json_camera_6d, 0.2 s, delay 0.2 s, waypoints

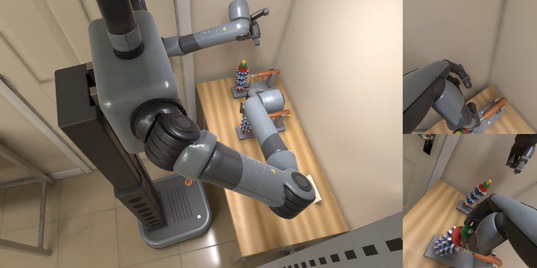R 200 -103 1100, 0 47 88, -9 -88 47, 21, tips 16 28 123, 25 66 124, 6 65 124, -13 41 58. L 242 -400 1170, 45 62 64, -5 74 -68, 17, tips 17 -23 108, 26 -69 109, 6 -44 75, -13 -40 66. Base. Camera 1129, -2 -49 -87
{"right": {"position": [0.200, -0.103, 1.100], "rotation": [-0.996, 0.080, -0.038, -0.089, -0.879, 0.468], "gripper": 0.021, "thumb": [0.016, 0.028, 0.123], "index": [0.025, 0.066, 0.124], "middle": [0.006, 0.065, 0.124], "ring": [-0.013, 0.041, 0.058]}, "left": {"position": [0.242, -0.400, 1.170], "rotation": [0.890, -0.278, -0.362, -0.045, 0.736, -0.676], "gripper": 0.017, "thumb": [0.017, -0.023, 0.108], "index": [0.026, -0.069, 0.109], "middle": [0.006, -0.044, 0.075], "ring": [-0.013, -0.040, 0.066]}, "base": [0.000, 0.000, 0.000]}

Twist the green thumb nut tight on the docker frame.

{"right": {"position": [0.199, -0.104, 1.100], "rotation": [-0.754, -0.582, 0.304, 0.657, -0.672, 0.342], "gripper": 0.007, "thumb": [0.019, 0.041, 0.120], "index": [0.024, 0.060, 0.123], "middle": [0.006, 0.060, 0.123], "ring": [-0.013, 0.043, 0.056]}, "left": {"position": [0.241, -0.399, 1.170], "rotation": [0.890, -0.276, -0.362, -0.046, 0.737, -0.674], "gripper": 0.017, "thumb": [0.017, -0.023, 0.108], "index": [0.027, -0.069, 0.109], "middle": [0.006, -0.044, 0.075], "ring": [-0.013, -0.040, 0.066]}, "base": [0.000, 0.000, 0.000]}
